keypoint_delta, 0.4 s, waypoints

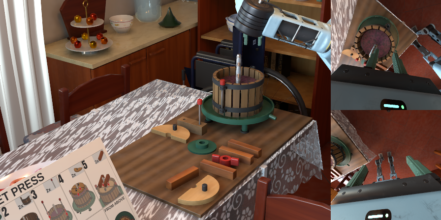R 633 488 2079, 0 100 0, 80 0 60, 110. L 302 593 1848, 0 100 0, 96 0 -29, 39. Base. Camera 906, -1 42 91, 100 3 0

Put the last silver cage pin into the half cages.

R500500500 L372548423509499507495500476
